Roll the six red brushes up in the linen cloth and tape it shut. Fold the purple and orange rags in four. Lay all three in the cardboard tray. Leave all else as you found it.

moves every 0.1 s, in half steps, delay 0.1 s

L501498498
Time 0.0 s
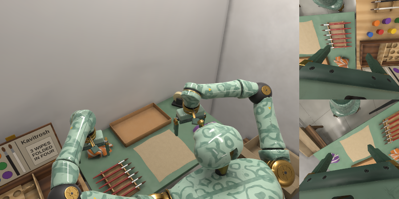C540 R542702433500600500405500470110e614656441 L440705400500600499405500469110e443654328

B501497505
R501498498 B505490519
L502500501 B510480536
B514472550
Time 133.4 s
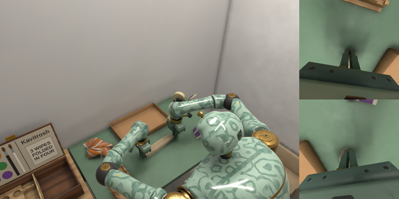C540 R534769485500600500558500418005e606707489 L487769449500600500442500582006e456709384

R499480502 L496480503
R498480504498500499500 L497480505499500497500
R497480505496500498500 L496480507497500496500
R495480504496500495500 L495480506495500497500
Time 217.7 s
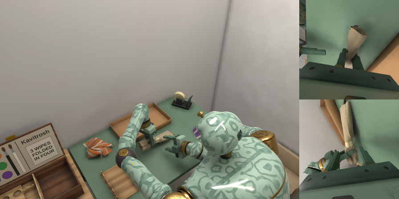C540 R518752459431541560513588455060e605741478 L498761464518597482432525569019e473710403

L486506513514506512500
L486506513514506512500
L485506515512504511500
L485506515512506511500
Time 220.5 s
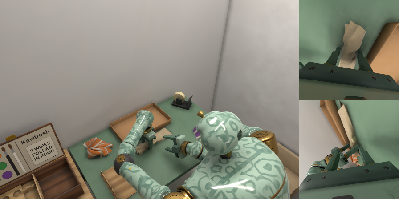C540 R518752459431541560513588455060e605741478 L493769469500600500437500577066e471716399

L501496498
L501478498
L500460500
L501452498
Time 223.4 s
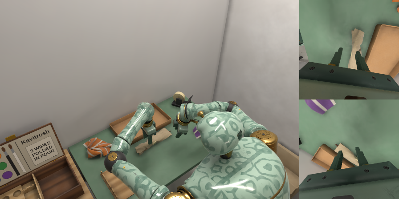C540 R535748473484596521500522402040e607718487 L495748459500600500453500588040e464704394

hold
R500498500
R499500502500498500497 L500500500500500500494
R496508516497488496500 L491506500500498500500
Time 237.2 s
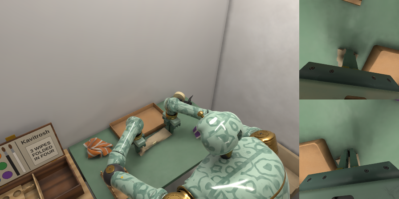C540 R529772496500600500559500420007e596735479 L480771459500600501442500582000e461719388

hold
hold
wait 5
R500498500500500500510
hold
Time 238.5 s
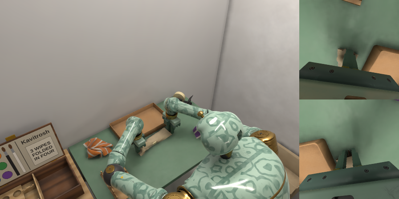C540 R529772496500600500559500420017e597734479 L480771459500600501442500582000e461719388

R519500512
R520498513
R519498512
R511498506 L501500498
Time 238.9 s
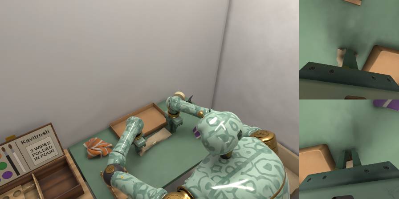C540 R533772499500600500559500420017e600735480 L480771459500600501442500582000e461719388

hold
hold
hold
hold
hold
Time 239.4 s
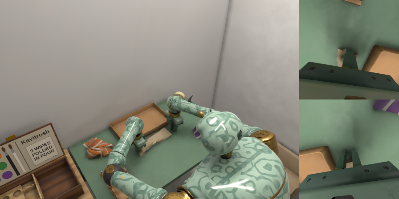C540 R533772499500600500559500420017e600735480 L480771459500600501442500582000e461719388

hold
hold
hold
hold
hold
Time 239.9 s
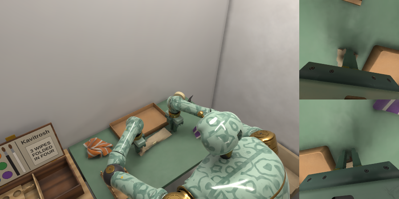C540 R533772499500600500559500420017e600735480 L480771459500600501442500582000e461719388

hold
hold
hold
hold
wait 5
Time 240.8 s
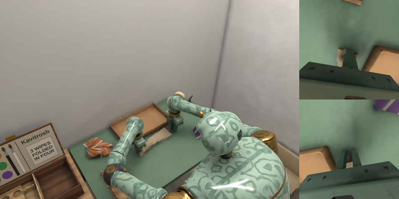C540 R533772499500600500559500420017e600735480 L480771459500600501442500582000e461719388

hold
hold
hold
hold
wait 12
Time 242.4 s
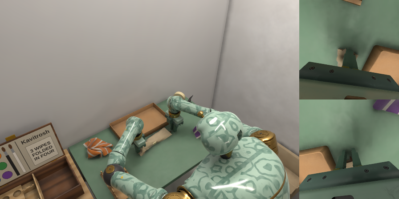C540 R533772499500600500559500420017e600735480 L480771459500600501442500582000e461719388

hold
hold
hold
hold
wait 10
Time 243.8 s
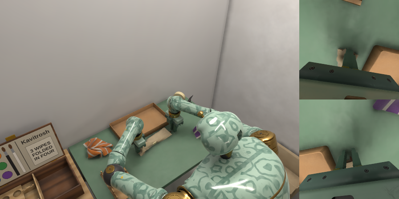C540 R533772499500600500559500420017e600735480 L480771459500600501442500582000e461719388

hold
hold
hold
hold
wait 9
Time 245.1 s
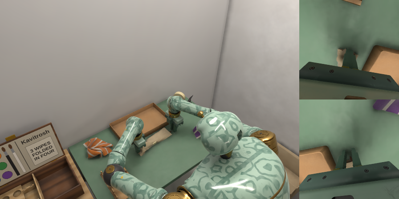C540 R533772499500600500559500420017e600735480 L480771459500600501442500582000e461719388

R503500499500500500494
R504500500500500500491
hold
R502498501
R502498501
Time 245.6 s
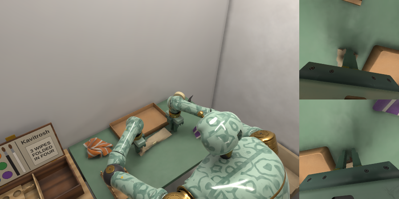C540 R534772499500600500559500420017e601735480 L480771459500600501442500582000e461719388

hold
R497498496500500500494
R493498492e491506495
R491498491
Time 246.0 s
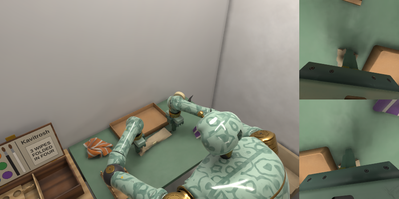C540 R533772499500600500559500420000e600735480 L480771459500600501442500582000e461719388

R489500490
R489500492
R489498492
R491498491
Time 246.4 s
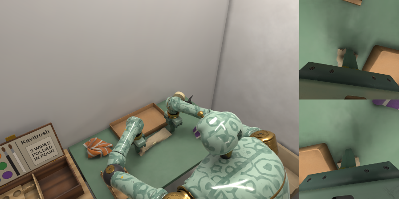C540 R531772498500600500559500420000e598735479 L480771459500600501442500582000e461719388

R491498491
R489498490
R489498492
R494500495
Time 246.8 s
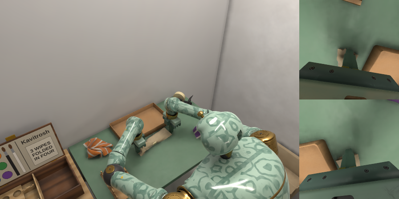C540 R529772496500600500559500420000e596735479 L480771459500600501442500582000e461719388

hold
hold
hold
hold
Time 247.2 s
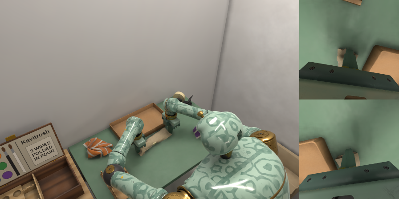C540 R528772495500600500559500420000e596735479 L480771459500600501442500582000e461719388

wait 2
R509494505 L500486500
R516488508 L500474500
R520482506499502502500 L503468499
R518478500500508500510 L506468497498502499510
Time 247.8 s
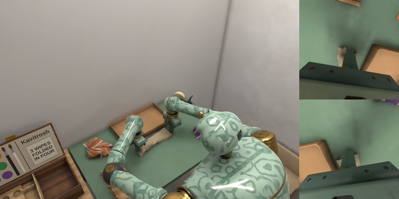C540 R531770497499600500559500419000e598734480 L480766459500600501442499582000e461716389

R516468490502518501507 L511466492500504500507
R516460479503528504500 L516464490500506500507
R517454473503532504500 L518464487500506500500
R516454470501532503509 L520464488500506500507
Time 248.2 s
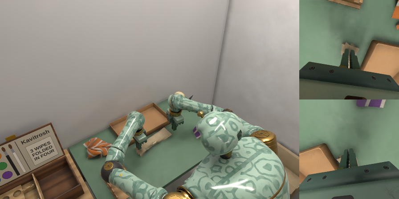C540 R534762493497600502543503410004e604728484 L483759457500600500445500584010e460711388

R514460469501532503500 L517468489500506500500
R514468469502534501503e514472512 L516474490
R512478472500534500500 L514482490498504499500
R510486476497534501500 L512486490498504499504
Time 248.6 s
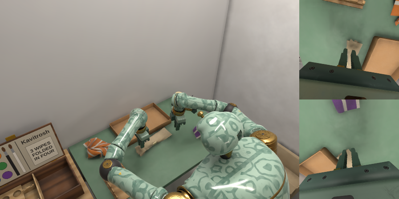C540 R537755487497600505519505402015e608721487 L487754455500600500448500586013e459708388

R510490476497532501500 L512490490500504500500
R511492474497532501505 L509490491500504500500
R509494473497532501500 L509490491500504500500
R508494475497532501500 L512492490500504500505
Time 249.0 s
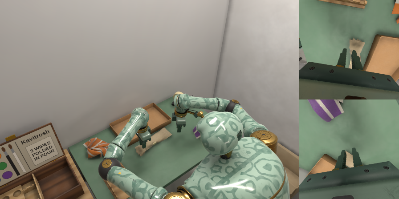C540 R539753482497600504494504400020e610717488 L489751453500600500451500587017e458706388

R510494476497532501500 L512492490500504500500e499502497
R511492474499534502504 L512492490500504500500
R509492473499534502500 L512492490500504500500
R509494473497532501500e504488502 L511492492500504500504
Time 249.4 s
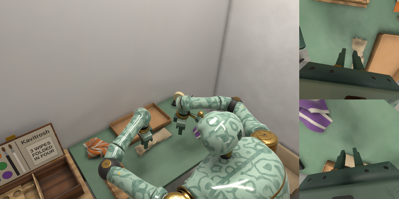C540 R541752477496600505469503405024e612712489 L491750452500600500454500589022e458706387

R511494474497532501500e504490502 L511492492500504500500
R510494476497530501500 L510492489
R506496485500518500500 L506494492
R503498495500506500503
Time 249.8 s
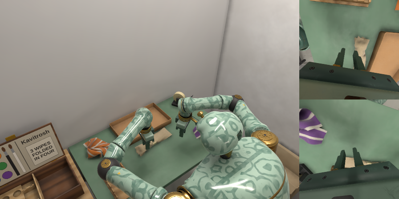C540 R543751472497600504451502413024e613710489 L493749450500600500455500589026e458705387

hold
hold
hold
hold
B500496500
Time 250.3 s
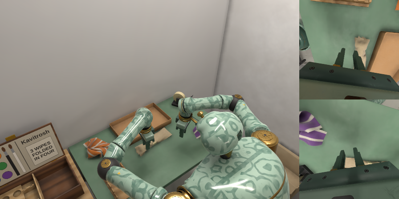C540 R543751472497600504451502413027e613710489 L493749450500600500455500589026e458705387

B500486500
B500472500
B500460499
B500452499
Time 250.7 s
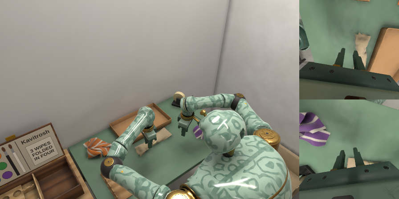C540 R549751477497600504451502413027e622710496 L500749455500600500455500589026e467705393

B500449499
B500451500
B499459500
B499469499
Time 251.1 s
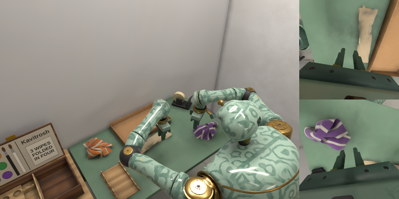C540 R567751490496600504450502413027e639710507 L518749468500600500455500589026e484705405

B500484499
hold
hold
R499498497
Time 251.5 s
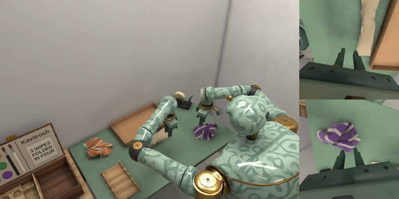C540 R572751493497600504450502413027e642710510 L522749471500600500455500590026e487705408

hold
hold
hold
hold
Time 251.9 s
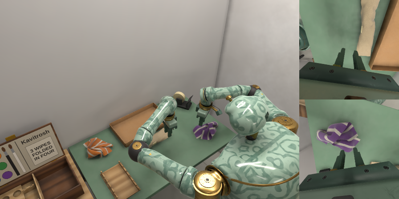C540 R572751493497600504450502413027e642710510 L522749471500600500456500590026e487705408

hold
R503502495500514500500
R505504491498528499500
R506504489498534499500
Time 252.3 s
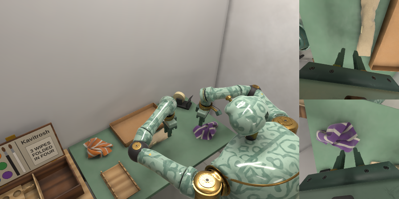C540 R572752492497600504444502417027e642709510 L522749471500600500455500590026e487705408

R506504489497534501500
R503504490497534501500
R504504488498534499500
R504506488498534499500
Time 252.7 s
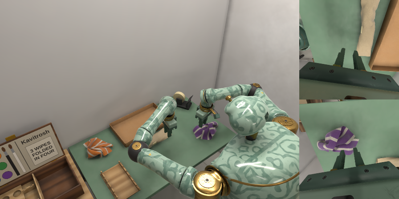C540 R573753490498600503425500434027e643707510 L522749471500600500455500590026e487705408

R506504489500534500500e502498501
R506504489498534499500
R506506489497534501500
R505504491497534501500
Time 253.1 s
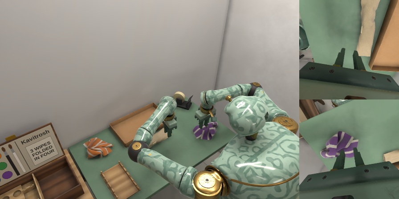C540 R574754488499600503410500456027e643705510 L522749471500600500455500590026e487705408

R506504489498534499500
R504504488498532499500
R504504488498532499500
R506504489498534499500
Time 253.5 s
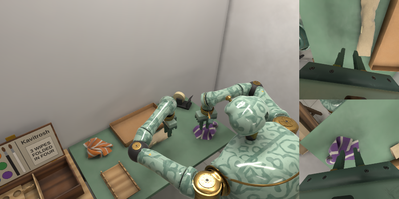C540 R575755486500600501402500480027e643703510 L522749471500600500455500590026e487705408

R506504489497534501500
R505506491499534502500e503500499
R505506491500530500500e500502500
R504502493498518499500
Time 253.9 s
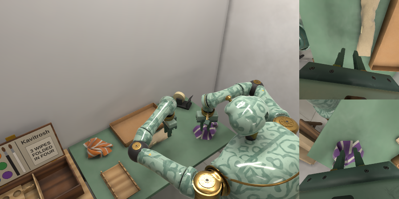C540 R576757484500600501400500506027e643702510 L522749471500600500455500590026e487705408

hold
R500498500500502500500
hold
hold
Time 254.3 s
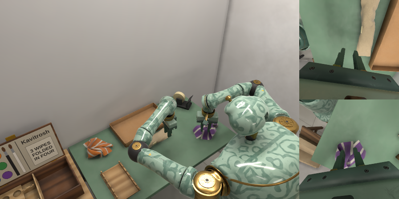C540 R576757483500600500401500512027e643702510 L522749471500600500455500590026e487705408

R500514491
R500526487500498500497
R499532484
R498530486
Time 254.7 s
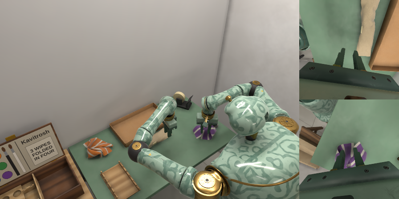C540 R576761482500600500401500511024e642705510 L522749471500600500455500590026e487705408

R501528489
R503524495
R504520502
R503514508
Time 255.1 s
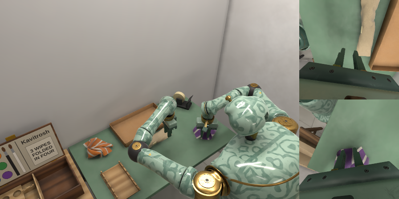C540 R576767480500600500401500511024e642709510 L522749471500600500455500590026e487705408

R503512508
R503512508
R502514510
R502512510
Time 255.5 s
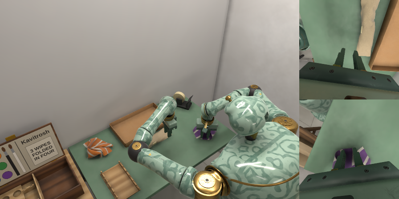C540 R577770482500600500401500511024e643711510 L522749471500600500455500590026e487705408

R502510505500502500497
R502508501
hold
hold
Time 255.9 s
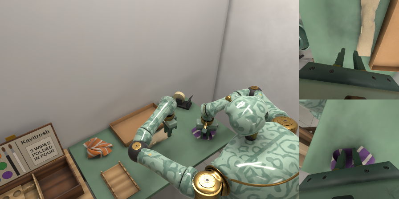C540 R577772483500600500401500512021e644712510 L522749471500600500455500590026e487705408

hold
hold
R500502500500500500497
R498502499500500500495
R496502498
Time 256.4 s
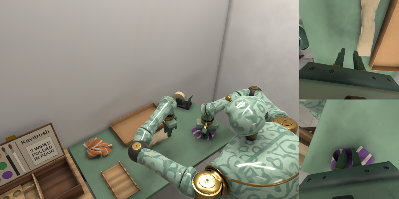C540 R576772483500600500401500512016e644712510 L522749471500600500455500590026e487705408

R498502499500500500497
R497502501
R497502501500500500497
R496502500
